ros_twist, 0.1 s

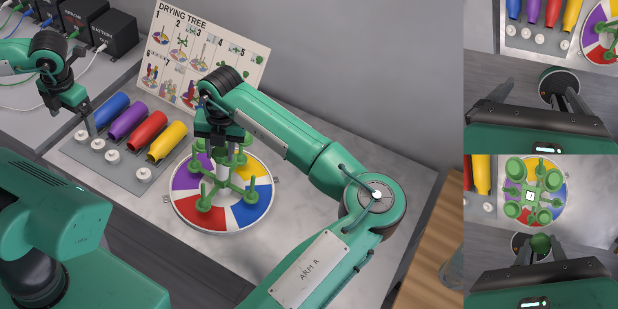R 541 9 278, 0 -1 -100, 40 -92 1, 38. L 423 357 284, 1 -1 -100, 2 -100 1, 110. Base. Camera -48 -359 1141, 54 31 -78, 54 -84 4

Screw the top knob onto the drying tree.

right_twist: {linear: {x: 0.168, y: 0.110, z: 0.051}, angular: {x: 0.08, y: -0.04, z: 0.32}}
right_gripper: {position: 0.000}
left_twist: {linear: {x: -0.002, y: 0.004, z: 0.000}, angular: {x: 0.00, y: 0.00, z: 0.00}}
left_gripper: {position: 0.110}
cmd_vel: {linear: {x: 0.000, y: 0.000}, angular: {z: 0.00}}
